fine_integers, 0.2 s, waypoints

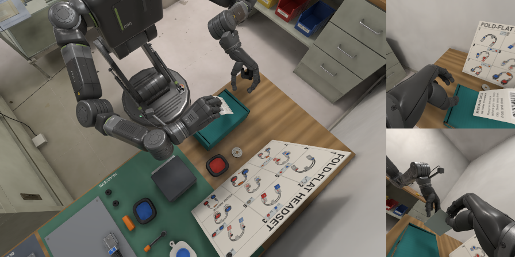R 608 -27 998, 5 80 -59, 4 59 81, 0, tips 15 41 124, 23 54 125, 7 52 126, -10 43 56, -22 42 51. L 602 118 942, 43 -48 -77, -75 -66 0, 38, tips 15 -21 125, 23 -73 126, 6 -73 126, -10 -40 66, -21 -39 60. Base. Camera 799 -266 1581, -28 21 -94, 64 77 -2
60797,-2661,99778,869,27729,14049,0,1470,4113,12363,2298,5362,12454,670,5154,12591,-998,4345,5564,-2167,4154,5054,60214,11849,94193,24752,-11157,9019,3766,1511,-2064,12466,2347,-7322,12564,593,-7339,12561,-983,-3999,6617,-2095,-3878,5972,0,0,0

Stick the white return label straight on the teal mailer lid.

61062,-1341,97770,-323,27941,14586,0,1302,4828,12096,2236,5029,12329,585,4634,12296,-1011,4372,5541,-2094,4076,5112,60229,11792,94231,24737,-11210,8994,3696,1524,-2052,12466,2344,-7325,12561,612,-7299,12553,-988,-4003,6558,-2071,-3867,5976,-24,8,2
